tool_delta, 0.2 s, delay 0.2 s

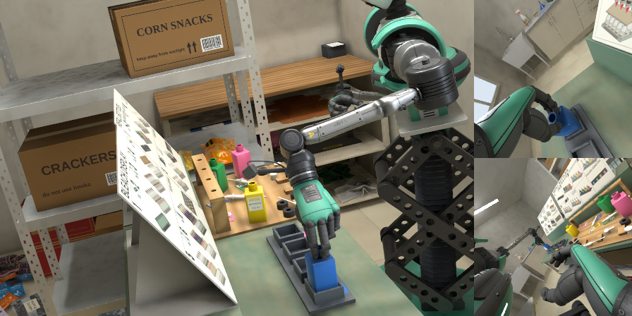R 281 524 1713, 45 1 -89, -89 1 -45, 51, tips 15 14 124, 24 80 126, 6 80 125, -10 40 66, -21 39 60. L 61 588 997, 4 100 2, -21 -1 98, 16, tips 15 -29 124, 24 -58 125, 7 -63 125, -10 -43 56, -22 -41 51. Base. Camera 707, -6 34 94, 99 17 0

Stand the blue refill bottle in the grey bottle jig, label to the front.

R500500500500500500499t500500500i500500500m499499500r500500500l500500500 L500501497500500501513t500508500i500491500m500492500r499500500l500500500
